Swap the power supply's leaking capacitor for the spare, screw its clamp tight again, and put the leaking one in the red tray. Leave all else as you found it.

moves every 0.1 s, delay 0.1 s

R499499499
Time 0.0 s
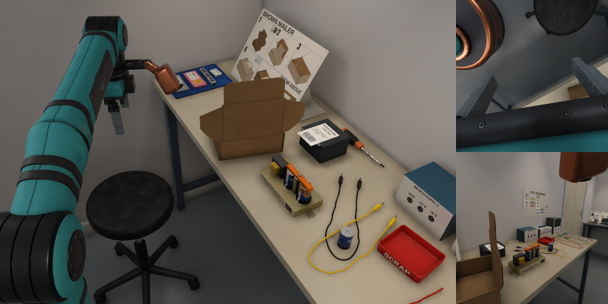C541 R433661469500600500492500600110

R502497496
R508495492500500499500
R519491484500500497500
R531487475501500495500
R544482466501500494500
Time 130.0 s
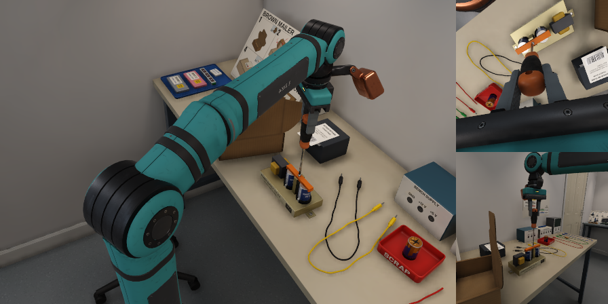C541 R553661460500600500462500593031

R499498499500430500500
R499499499500430500500
R499498499500431500500
R499499499500431500500
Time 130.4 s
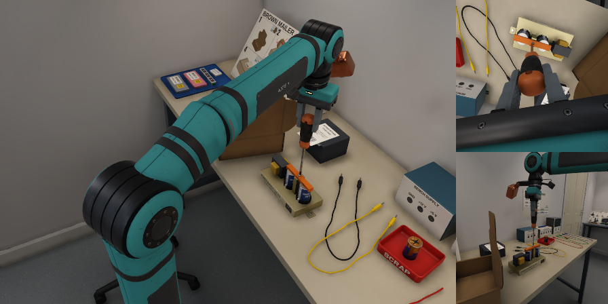C541 R553661460501600500410501545031

R499498498500431500500
R499499499500431501500
R499498499500431501500
R499498499500431500500
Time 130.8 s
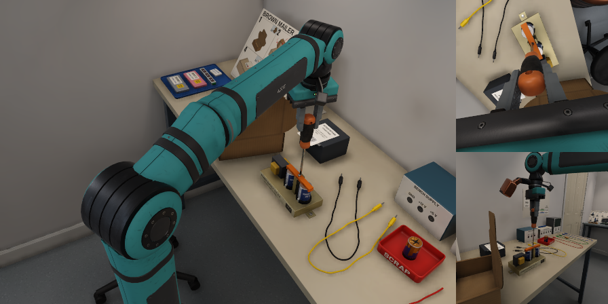C541 R553661460501600500410501456031

R499499499500433500500
R499502498500451500500
R499506499499476500500
R499506499499512500500
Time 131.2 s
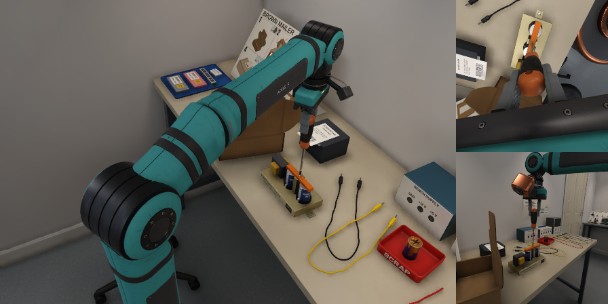C541 R553662460500600501452501412031

R499503499499541500500
R500503499500561500500
R500503499500568500500
R500503498500570500500
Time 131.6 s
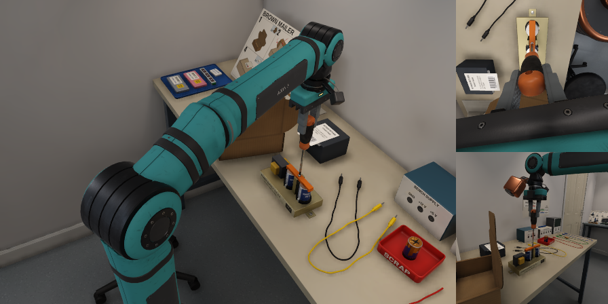C541 R553662460500600501413501451031

R499503498499570500500
R499503498499570500500
R499503499499570500500
R499503499499571500500
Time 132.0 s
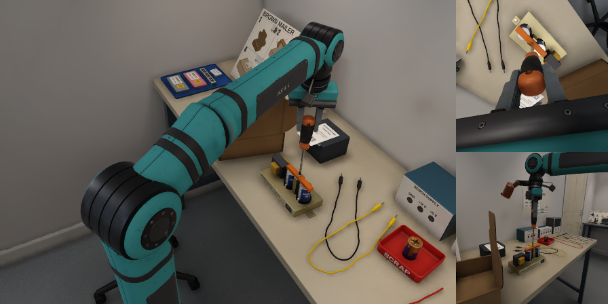C541 R553662460501600501402500520031

R499503498499571500500
R499503498499571500500
R499503498499570500500
R499503499499570501500
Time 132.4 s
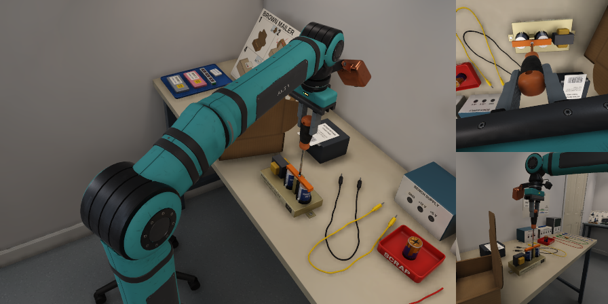C541 R553662460501600501448499585031

R499503499499570501500
R499503499499570501500
R499503499499570501500
R499503499499570501500
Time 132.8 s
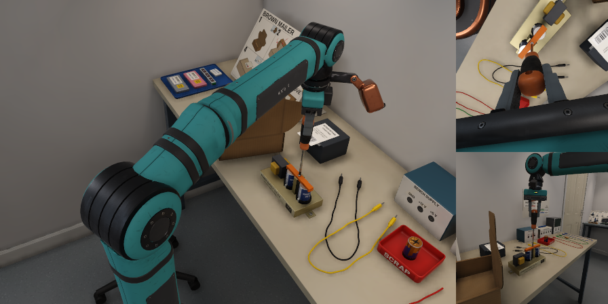C541 R553662460500600501526499597031

R499503499499570501500
R499503499499570501500
R499503499499570501500
R499503499499571501500
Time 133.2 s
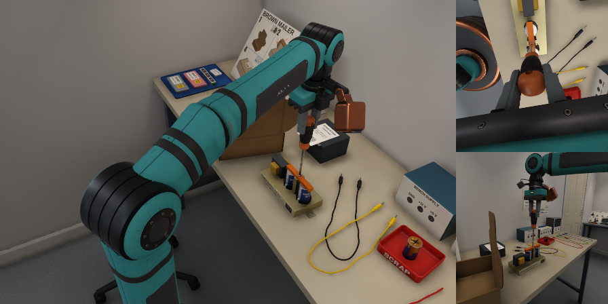C541 R553662460500600501588499547031

R499503499499571501500
R499503499499569501500
R499503499499552501500
hold
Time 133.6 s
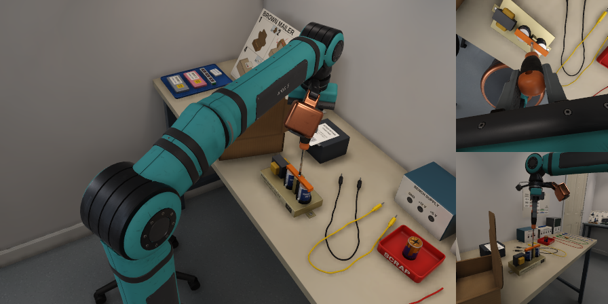C541 R553662460500600501595500469031

hold
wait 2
R499499498499501500500
R499495498499497500500
R499494498499479500500
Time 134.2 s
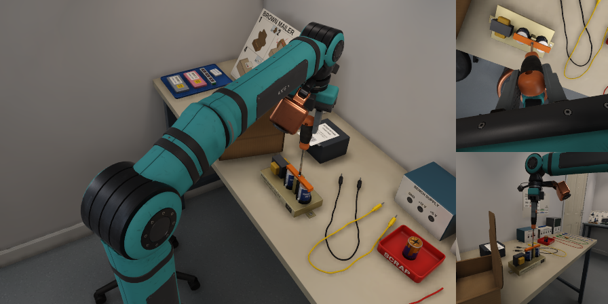C541 R553662460500600501589500454031

R499494498499456500500
R499497499500439500500
R499499499500432500500
R499499499500431499500
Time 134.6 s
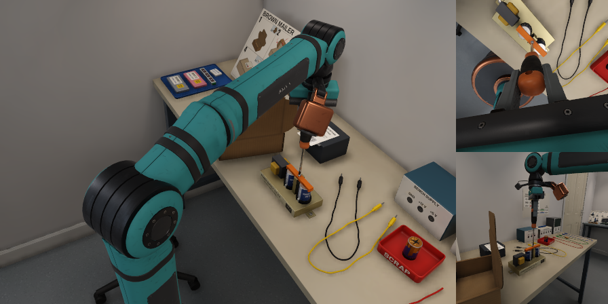C541 R553661460499600500599501513031

R499498499500431499500
R499498499500431499500
R499498499500431500500
R499498499500431500500
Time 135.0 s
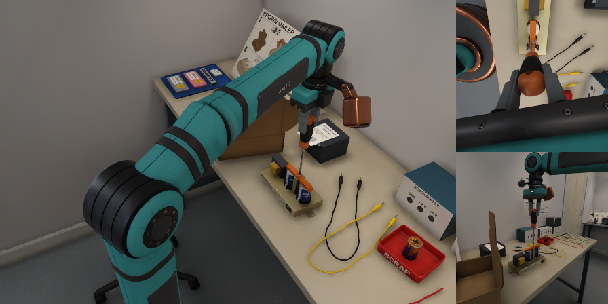C541 R553661460500600499567501575031

R499498499501431500500
R499498499501431500500
R499498499501431500500
R499499499500431499500
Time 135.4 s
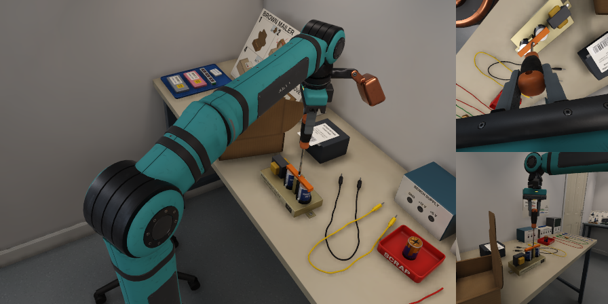C541 R553661460500600499491501600031

R499499499500431499500
R499499499500431500500
R499498499500431500500
R499498499500431501500
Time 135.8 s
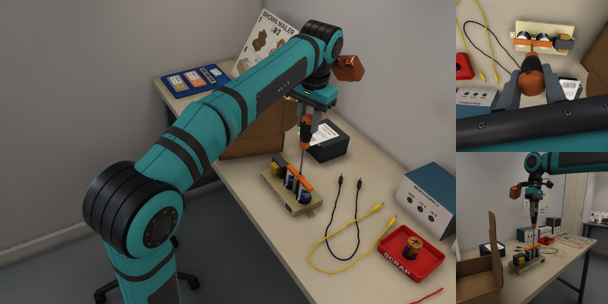C541 R553661460501600499422501562031

R499498499500431500500
R499498498500431500500
R499499499500431500500
R499499499500431501500
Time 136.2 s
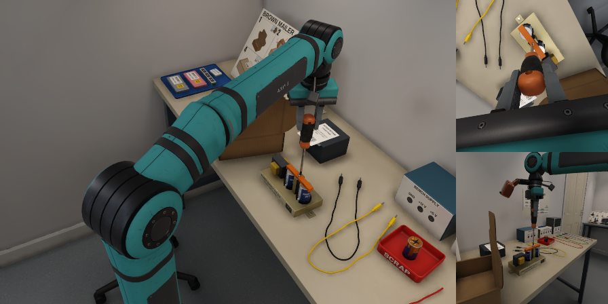C541 R553661460501600500401501485031

R499499499500431501500
R499499499500433501500
R499502498500451500500
R499505499500476500500
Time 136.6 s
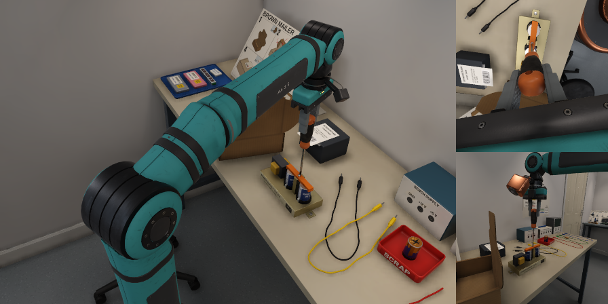C541 R553661460501600501442501419031

R499506499500512500500
R500503499499541500500
R500503499499561500500
R500503499499568500500
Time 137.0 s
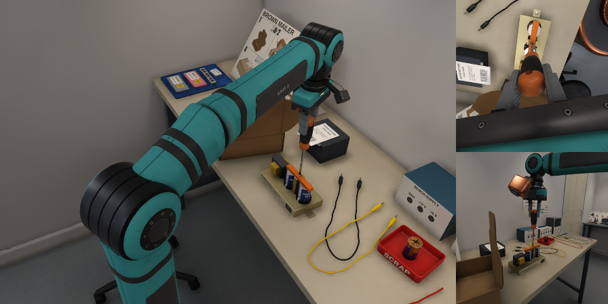C541 R553662460500600501431501427031

R499503498499570500500
R499503498499570500500
R499503498499570500500
R499503498499570500500
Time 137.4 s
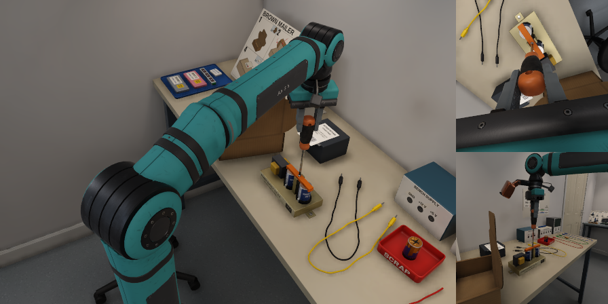C541 R553662460500600501400500500031

R499503498499570500500
R499503498499571500500
R499503499499571500500
R499503499499571501500
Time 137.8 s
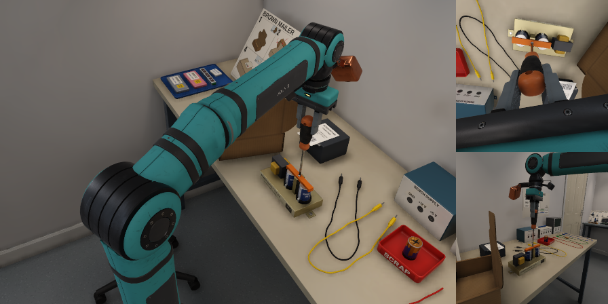C541 R553662460501600501431499573031

R499503499499570501500
R499503499499570501500
R499503499499570501500
R499503499499570501500
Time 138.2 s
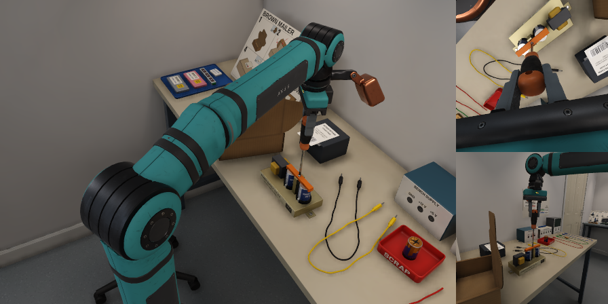C541 R553662460501600501506499600031

R499503499499570501500
R499503499499570501500
R499503499499570501500
R499503499499570501500
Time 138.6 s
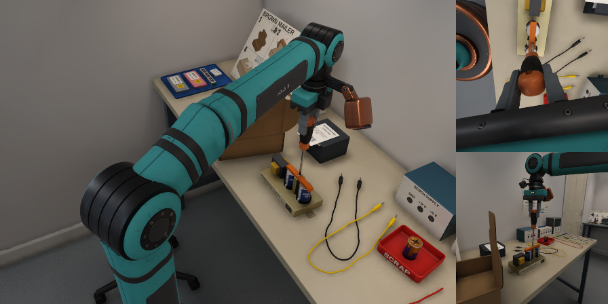C541 R553662460501600501583499556031

R499503499499571501500
R499503499499571501500
R499503499499569501500
R499503499499552501500
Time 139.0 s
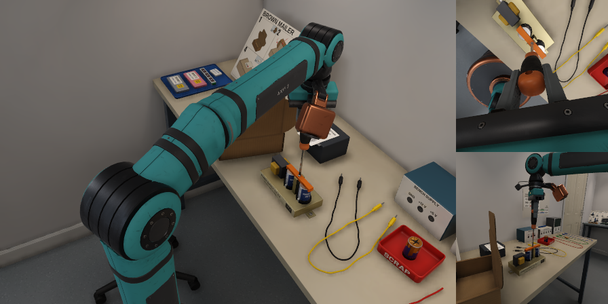C541 R553662460501600501599500488031

hold
R500503499499511501500
hold
hold
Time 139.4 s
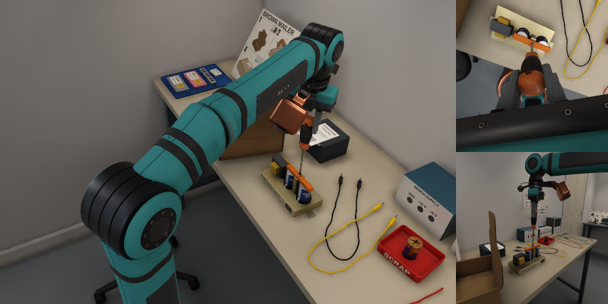C541 R553662460500600501589500454031

R499499498
R499495498500497500500
R499494498499478500500
R498494498499456500500
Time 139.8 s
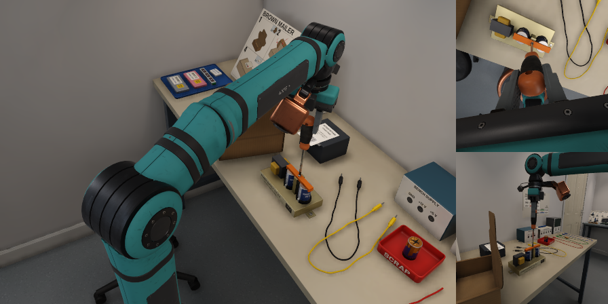C541 R553662460500600501590501456031

R499497499500439500500
R499498499500432500500
R499498499500431499500
R499498499500431499500
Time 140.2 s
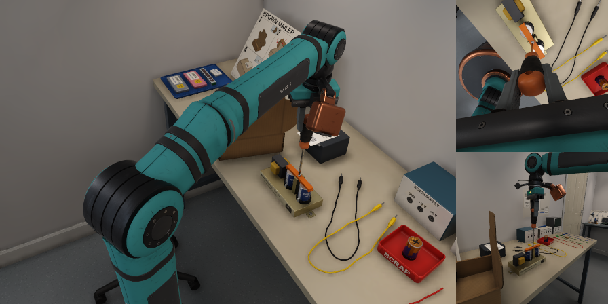C541 R553661460499600500597501523031

R499499499501431499500
R499499499501431500500
R499499499500431500500
R499498499500431499500
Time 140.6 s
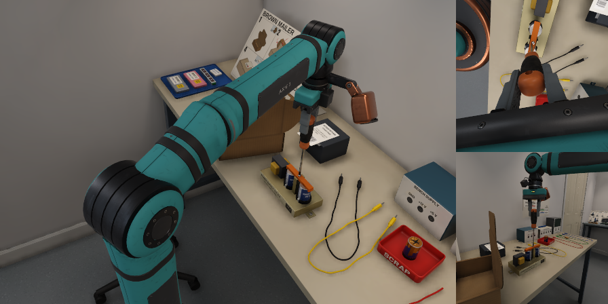C541 R553661460499600499541501591031

R499498499500431499500
R499498499501431500500
R499498499501431500500
R499499499501431500500
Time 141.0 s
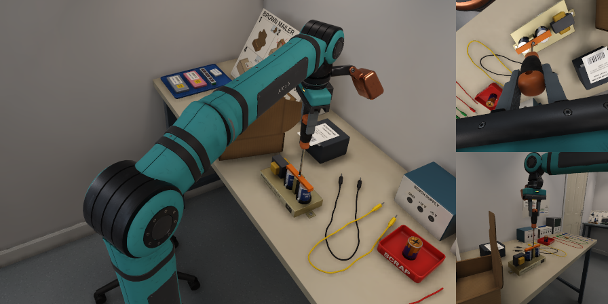C541 R553661460500600499472501596031

R499498499500431500500
R499498499500431500500
R499498499500431500500
R499499499500431500500
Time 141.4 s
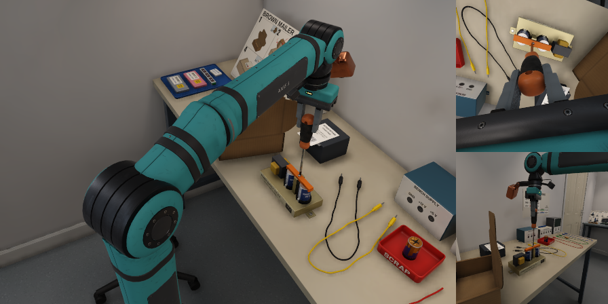C541 R553661460501600499411501545031

R499499498500431500500
R499499499500430500500
R499498499500430501500
R499498499500431501500
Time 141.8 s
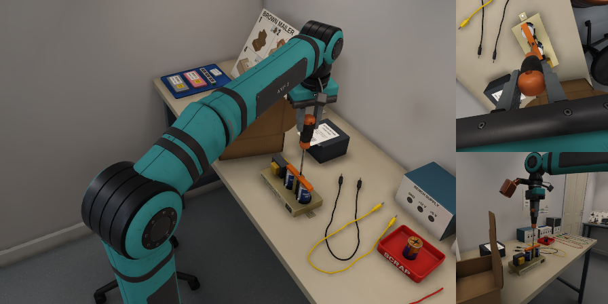C541 R553661460501600500406501466031

R499498499500434500500
R499499499500452500500
R499499499500473500500
hold
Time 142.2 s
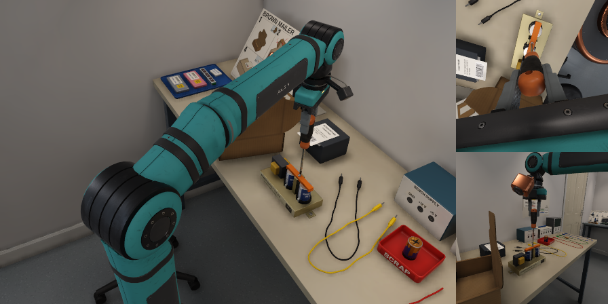C541 R553661460501600501450501413031

hold
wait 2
R499500498
R499503498
R499506498500503500500
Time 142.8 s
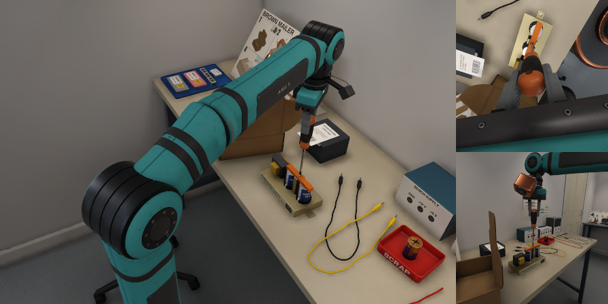C541 R553661460500600501454501411031

R499505498500521500500
R499503498499542500500
R500503499499559500500
R500503499499565500500
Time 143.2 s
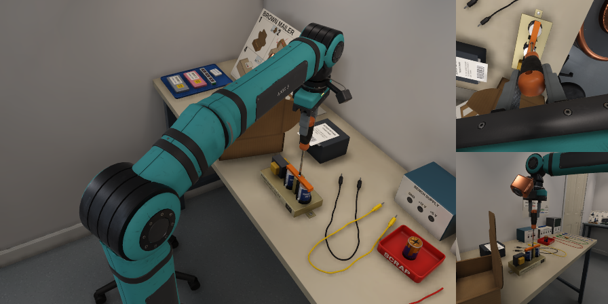C541 R553662460500600502438502422031

R500503499499567500500
R500503498499567500500
R499503498499567500500
R499503498499567500500
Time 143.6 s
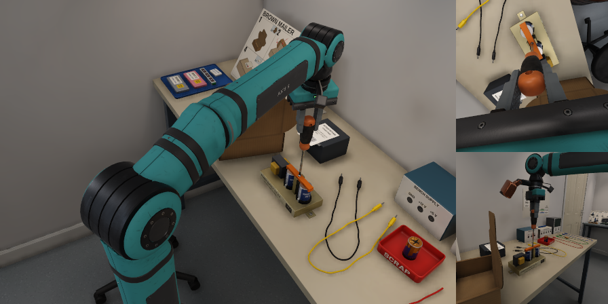C541 R553662460500600501401500487031

R499503498499567500500
R500503498498567500500
R500503499498567501500
R499503499498565501500
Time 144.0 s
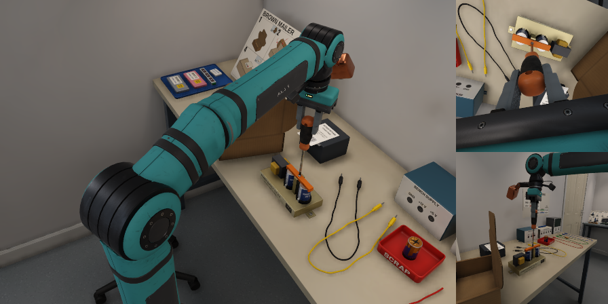C541 R553662460500600502420499561031

R499503499498558500500
R499503498499549500500
R499503498499536500500
R500503498499525500500
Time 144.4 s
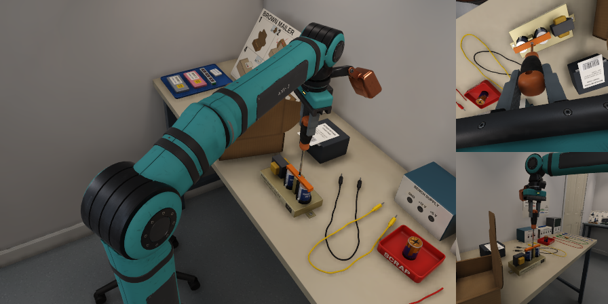C541 R553662460500600501477499597031

R499503499498518500500
R499499499500495500500
hold
hold
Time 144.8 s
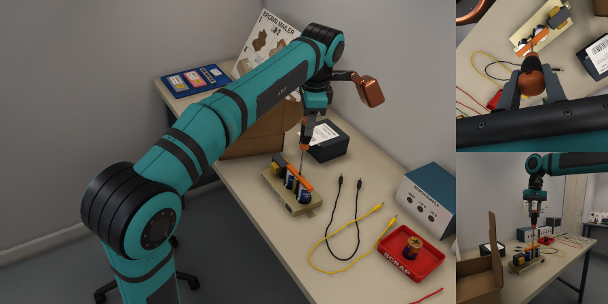C541 R553662460500600501498499600031

hold
hold
R499491499
R501484500500501499500
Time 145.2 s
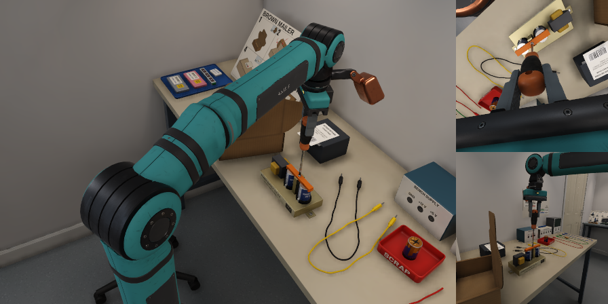C541 R553662460500600501489499599031

R509479506500504496500
R520480514500510492500
R538485526499518487500
R552491535498525482500
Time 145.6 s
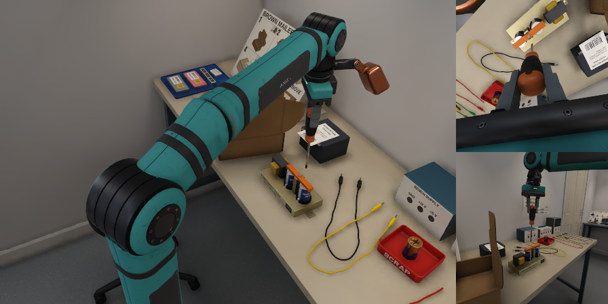C541 R557656463506600501495499600031

R561501542497530481500
R563510545497531483500
R561521544496532486500
R558529543496532489500
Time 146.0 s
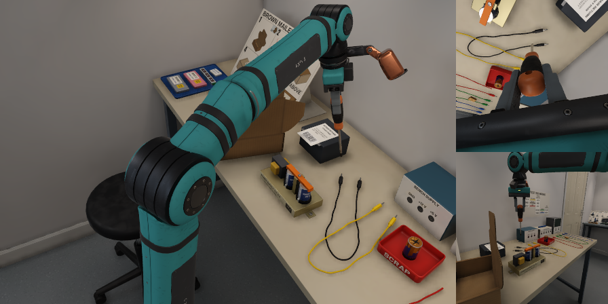C541 R577657477524597492529500596031

R556534541496532491500
R555535540496531492500
R555535540495531493500
R553534540494530494500
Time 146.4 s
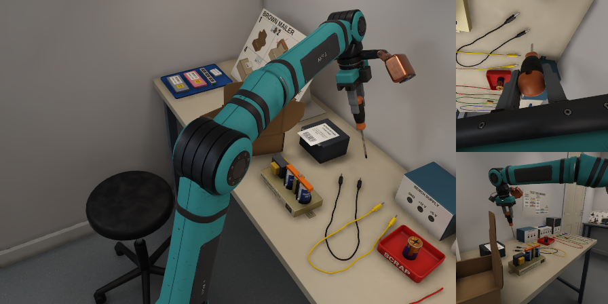C541 R596669491529593477562500578031

R551534539494529495500
R546533535494527495500
R534531525496520496500
R520530516497513498500
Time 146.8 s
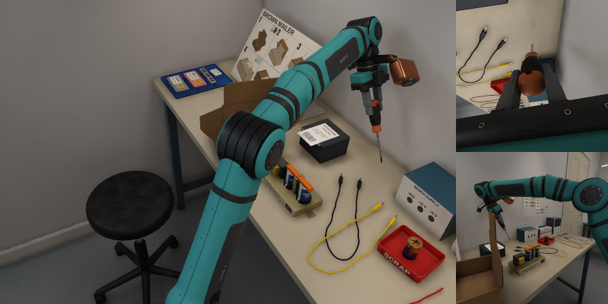C541 R614681505524589462585500553031

R506527511501506500500
R497527512504502502500
R491526519507500504500
R487526524510499505500
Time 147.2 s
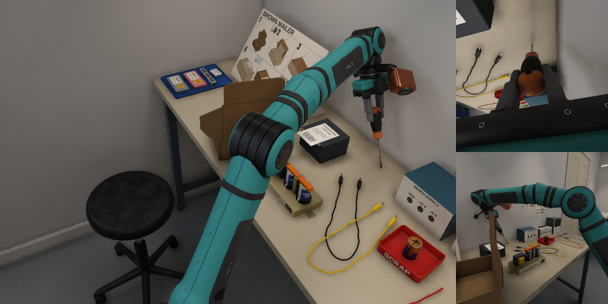C541 R616691510521590462589499546032

R485529527512500507500
R485529526514500507500
R486529524514500507500
R487530522514500507500
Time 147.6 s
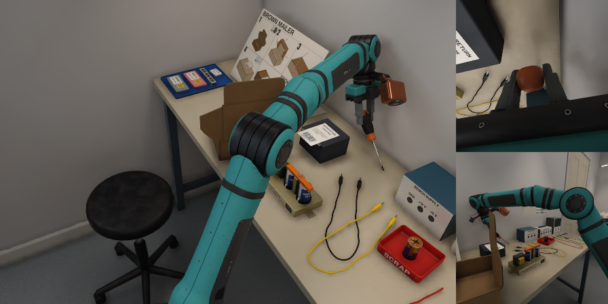C541 R612700518515595472589500546032

R489529518512500506500
R491527515511500506500
R492524512510499505500
R493523510510499505500
